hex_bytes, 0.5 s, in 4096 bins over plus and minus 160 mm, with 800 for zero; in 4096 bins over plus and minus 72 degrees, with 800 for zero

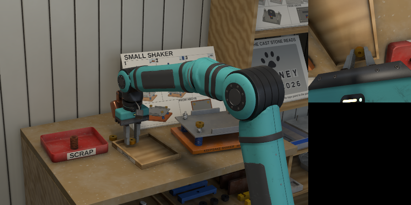R -54 731 1508, 0 100 0, -85 0 -52, 27. Camera 762, 1 36 93, 100 -3 0

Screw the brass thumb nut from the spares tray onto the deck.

8F921D50B8007FD387D78
